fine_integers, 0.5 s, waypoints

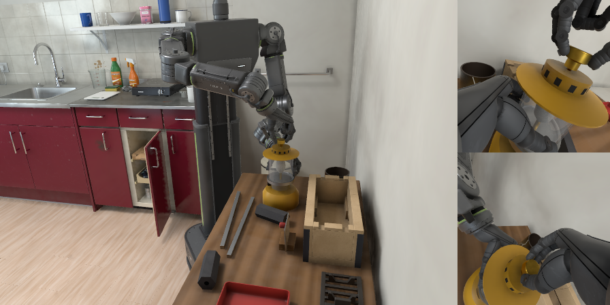R 590 -6 225, 0 -2 -100, -3 100 -2, 21, tips 12 24 104, 20 56 105, 5 59 104, -8 34 54, -18 33 48. L 585 2 120, 68 -57 -46, -65 -76 -1, 75, tips 13 4 105, 17 -85 106, 4 -82 105, -10 -79 102, -23 -79 90. Base. Camera 1563 -505 624, -88 30 -37, 34 94 -5
58957,-627,22489,515,-31366,253,2103,1240,2360,10431,1988,5560,10508,526,5886,10438,-806,3384,5359,-1785,3292,4816,58530,204,12031,22714,-8438,13785,7467,1316,369,10454,1720,-8479,10560,393,-8237,10509,-972,-7927,10242,-2255,-7870,9030,0,0,0

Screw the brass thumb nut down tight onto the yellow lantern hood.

58560,-628,22405,-14690,-27742,167,456,1401,3958,9976,1902,4735,10331,532,5260,10260,-800,3381,4966,-1666,3294,4521,58513,168,11812,22731,-8423,13754,5940,930,-1256,10561,1675,-7986,10684,368,-7614,10533,-1002,-7651,10282,-2361,-8063,8903,-1,26,7
